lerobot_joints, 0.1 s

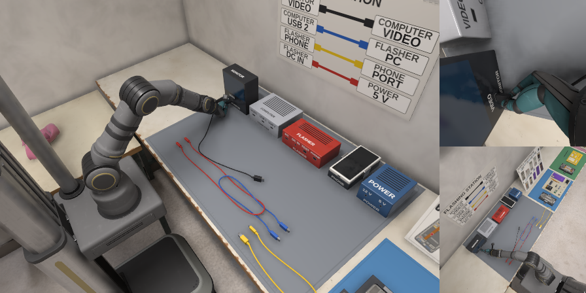R joints 12 37 27 103 153 2 -6, 626 155 34, 83 55 -10, -1 -16 -99, 1, tips 16 29 105, 13 47 106, 6 38 52. Torso joints 491. Base. Camera 73 -718 796, 35 62 -70, 81 -57 -11
{"j1.pos": 11.5, "j2.pos": 37.1, "j3.pos": 27.3, "j4.pos": 102.8, "j5.pos": 153.0, "j6.pos": 2.2, "j7.pos": -5.6, "grip.pos": 2, "thumb_x.pos": 16.1, "thumb_y.pos": 28.6, "thumb_z.pos": 104.8, "index_x.pos": 13.4, "index_y.pos": 47.2, "index_z.pos": 105.7, "middle_x.pos": 5.7, "middle_y.pos": 37.8, "middle_z.pos": 52.4, "t1.pos": 491.3, "forward.pos": 0.0, "left.pos": 0.0, "turn_left.pos": 0.0}

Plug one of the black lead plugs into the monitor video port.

{"j1.pos": 11.8, "j2.pos": 37.9, "j3.pos": 27.8, "j4.pos": 102.3, "j5.pos": 152.9, "j6.pos": 2.5, "j7.pos": -5.6, "grip.pos": 0, "thumb_x.pos": 16.0, "thumb_y.pos": 38.1, "thumb_z.pos": 101.8, "index_x.pos": 15.3, "index_y.pos": 36.5, "index_z.pos": 101.8, "middle_x.pos": 5.7, "middle_y.pos": 37.8, "middle_z.pos": 52.3, "t1.pos": 491.3, "forward.pos": 0.1, "left.pos": 0.0, "turn_left.pos": 0.0}
